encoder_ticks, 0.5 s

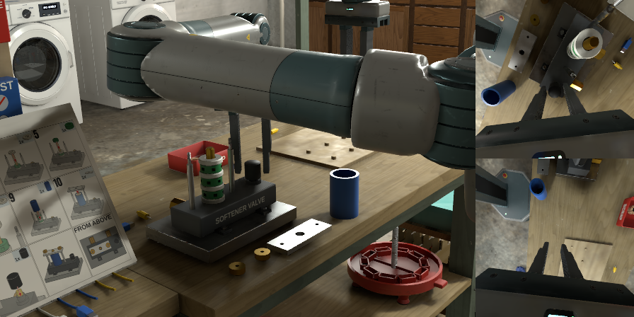R joints 115 47 -98 114 -70 93 -23, 526 -235 225, 0 0 -100, 100 -1 0, 32. L joints 96 22 -94 100 -84 88 -155, 581 43 102, -1 0 -100, 81 59 0, 44. Torso joints 675. Base. Camera -237 949 538, 65 -69 -32, -74 -68 -4
3357,2580,932,3345,1248,3101,1789,32,3145,2295,982,3191,1089,3044,282,44,675,0,0,2048

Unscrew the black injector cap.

3357,2580,932,3346,1249,3101,1789,32,3145,2294,982,3192,1088,3043,277,1,675,0,0,2048
